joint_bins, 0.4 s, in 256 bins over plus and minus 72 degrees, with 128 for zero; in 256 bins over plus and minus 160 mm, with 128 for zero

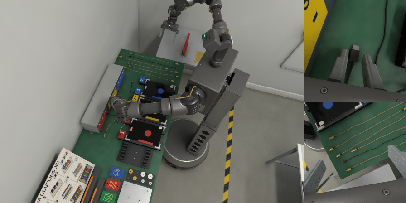R joints 125 52 -119 113 -63 29 -116, 480 -293 363, 0 34 -94, 100 0 0, 110. L joints 76 34 -123 75 -17 13 -113, 598 214 30, 20 -52 -83, -94 -35 0, 25. Torso joints 835. Base. Camera 10 875 1475, 22 -46 -86, -87 -50 5

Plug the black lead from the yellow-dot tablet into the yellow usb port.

128 128 128 128 128 128 128 255 125 127 128 124 130 131 127 57 128 128 128 128
